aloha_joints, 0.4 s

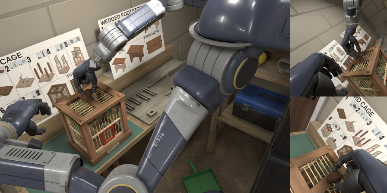R joints -7 88 -102 69 54 -63 74, 550 147 268, 5 0 -100, 96 27 5, 6, tips 4 33 124, 27 62 126, 7 45 70, -10 42 62, -22 41 56. L joints 67 56 -53 58 114 -90 -82, 518 356 307, 25 -51 -82, -36 73 -57, 34, tips 15 -22 124, 21 -71 126, 4 -71 126, -13 -72 122, -28 -74 109. Torso joints 755. Base. Camera -2 604 751, 44 -66 -61, -85 -52 -5
[1.174, 0.985, -0.921, 1.012, 1.986, -1.576, -1.435, 0.36, 0.015, -0.022, 0.124, 0.021, -0.071, 0.126, 0.004, -0.071, 0.126, -0.013, -0.072, 0.122, -0.028, -0.074, 0.109, -0.130, 1.544, -1.776, 1.199, 0.940, -1.096, 1.290, 0.06, 0.004, 0.033, 0.124, 0.027, 0.062, 0.126, 0.007, 0.045, 0.070, -0.010, 0.042, 0.062, -0.022, 0.041, 0.056, 0.755, 0.000, 0.000, 0.000]

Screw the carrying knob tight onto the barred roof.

[1.174, 0.984, -0.921, 1.013, 1.986, -1.576, -1.435, 0.36, 0.015, -0.022, 0.124, 0.021, -0.071, 0.126, 0.004, -0.072, 0.126, -0.013, -0.072, 0.122, -0.028, -0.074, 0.109, -0.130, 1.544, -1.776, 1.199, 0.941, -1.097, 1.290, 0.00, 0.019, 0.039, 0.121, 0.017, 0.056, 0.122, 0.007, 0.045, 0.069, -0.010, 0.042, 0.063, -0.022, 0.041, 0.055, 0.755, 0.000, 0.000, 0.000]
